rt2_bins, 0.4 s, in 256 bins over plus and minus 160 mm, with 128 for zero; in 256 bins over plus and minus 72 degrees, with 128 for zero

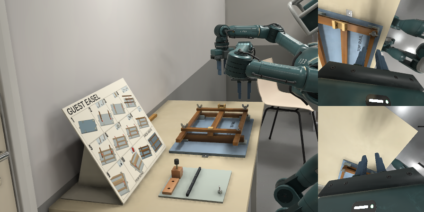R 482 -283 975, 0 -1 -100, -77 -64 1, 24. L 352 -27 915, 0 -1 -100, -100 0 0, 27. Base. Camera 214 1632 1323, 30 -92 -26, -95 -29 -6

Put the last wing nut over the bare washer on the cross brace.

0 128 128 128 128 128 128 199 130 204 124 128 128 131 192 128 128 128
